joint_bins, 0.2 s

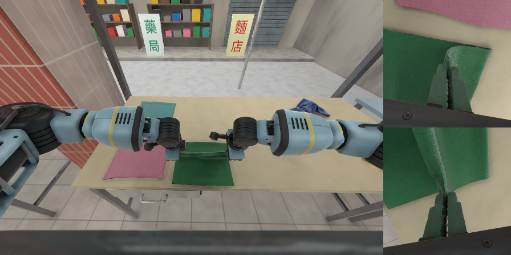R joints 101 40 -101 114 62 -75 -9, 476 -162 914, 30 -1 -95, 95 -2 30, 4. L joints 104 24 -104 107 65 -74 -3, 475 67 913, 29 -1 -96, 96 -2 29, 4. Torso joints 475. Base. Head 0 45. Camera 148 0 1398, 71 0 -71, 0 -100 0

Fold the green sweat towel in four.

121 129 124 133 121 130 135 0 125 127 120 132 125 131 136 4 127 128 128 128 128 128
